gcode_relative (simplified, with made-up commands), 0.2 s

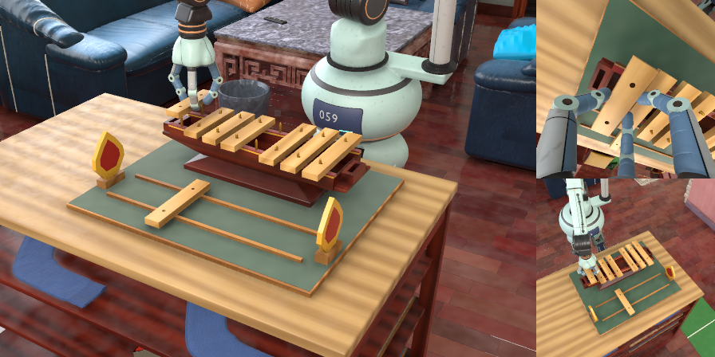R 473 -157 150, 0 -1 -100, 0 100 -1, 37, tips 0 -31 146, 19 15 144, -19 14 145. Base. Camera 1544 682 711, -75 -45 -49, -52 85 1

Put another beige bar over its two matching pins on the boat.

G91 G1 X1.0 Y1.9 Z-1.7 A0.0 B0.0 C0.0 S21.7
